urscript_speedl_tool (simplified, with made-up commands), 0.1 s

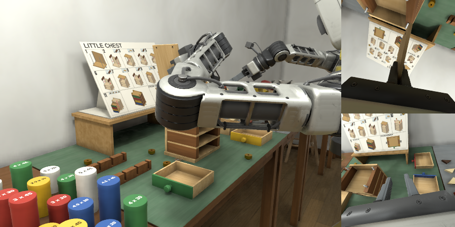R 242 144 1135, -76 58 30, 37 0 93, 34. L 8 79 910, -54 35 76, -73 24 -63, 5. Base. Camera 383, 0 23 97, 100 0 0

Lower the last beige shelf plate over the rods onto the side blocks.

right: speedl(in_tool([0.000, 0.000, 0.000, 0.00, 0.00, 0.00]), a=5)
right: rq_move(177)
left: speedl(in_tool([0.127, -0.087, 0.027, 0.27, -0.31, -1.56]), a=5)
left: rq_move(255)
set_base([0.000, 0.000, 0.00])
